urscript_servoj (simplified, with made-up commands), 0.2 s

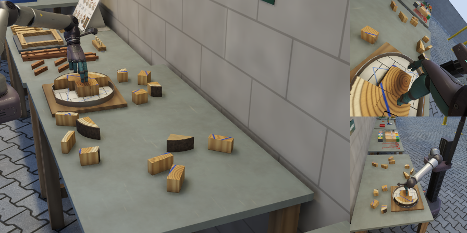R joints -54 77 -50 48 22 94 129, 556 268 107, 1 0 -100, -31 -95 0, 91, tips 15 -6 125, 24 100 125, 6 100 125, -10 40 66, -21 39 60. Torso joints 770. Base. Camera -395 -1578 892, 56 70 -44, 78 -62 1
servoj([-0.9497, 1.3405, -0.8716, 0.8399, 0.3884, 1.6444, 2.2583])
rq_move(12)
set_thumb([0.015, -0.006, 0.125])
set_index([0.024, 0.100, 0.125])
set_middle([0.006, 0.100, 0.125])
set_ring([-0.010, 0.040, 0.066])
set_little([-0.021, 0.039, 0.060])
set_torso([0.770])
set_base([0.000, 0.000, 0.0000])

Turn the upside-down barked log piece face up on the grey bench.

servoj([-0.9465, 1.3407, -0.8711, 0.8395, 0.3887, 1.6431, 2.2555])
rq_move(13)
set_thumb([0.015, -0.007, 0.125])
set_base([0.025, -0.011, 0.0003])
